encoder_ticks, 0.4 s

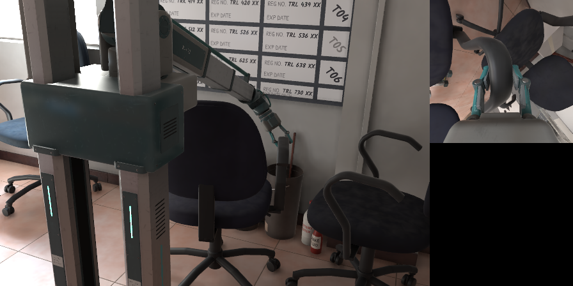R joints 6 65 192 192 -42 -67 -26, 812 -216 652, 0 -62 -79, 61 -62 49, 41. Torso joints 695. Base. Camera -913 -650 1282, 86 38 -34, 41 -91 1
2112,2789,192,192,1571,1284,1752,41,695,0,0,2048

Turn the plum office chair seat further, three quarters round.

2076,2797,200,200,1568,1349,1646,31,695,0,0,2048
